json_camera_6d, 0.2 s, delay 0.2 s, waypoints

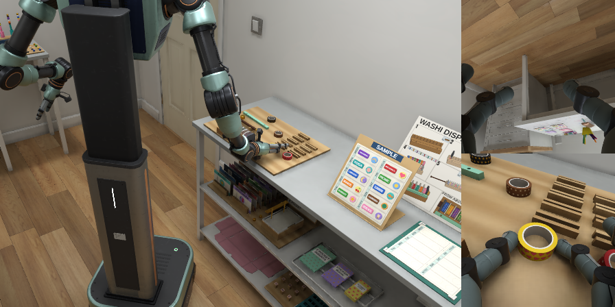R 176 -33 1736, 56 -10 82, 83 14 -54, 59, tips 0 -29 148, 12 71 147, -12 24 149. L -824 -174 1744, -55 77 32, 13 46 -88, 68, tips 0 34 145, 12 -71 147, -12 -32 147. Base. Camera 943, 4 -84 -55
{"right": {"position": [0.176, -0.033, 1.736], "rotation": [0.056, -0.985, -0.161, 0.829, 0.136, -0.542], "gripper": 0.059, "thumb": [0.000, -0.029, 0.148], "index": [0.012, 0.071, 0.147], "middle": [-0.012, 0.024, 0.149]}, "left": {"position": [-0.824, -0.174, 1.744], "rotation": [0.824, 0.439, 0.360, 0.135, 0.465, -0.875], "gripper": 0.068, "thumb": [0.000, 0.034, 0.145], "index": [0.012, -0.071, 0.147], "middle": [-0.012, -0.032, 0.147]}, "base": [0.000, 0.000, 0.000]}

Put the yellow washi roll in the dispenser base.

{"right": {"position": [0.177, -0.053, 1.723], "rotation": [0.056, -0.986, -0.159, 0.829, 0.135, -0.543], "gripper": 0.044, "thumb": [0.000, -0.026, 0.148], "index": [0.012, 0.071, 0.147], "middle": [-0.012, 0.018, 0.148]}, "left": {"position": [-0.823, -0.174, 1.744], "rotation": [0.824, 0.439, 0.359, 0.135, 0.464, -0.876], "gripper": 0.069, "thumb": [0.000, 0.034, 0.146], "index": [0.012, -0.071, 0.147], "middle": [-0.012, -0.033, 0.147]}, "base": [0.000, 0.000, 0.000]}
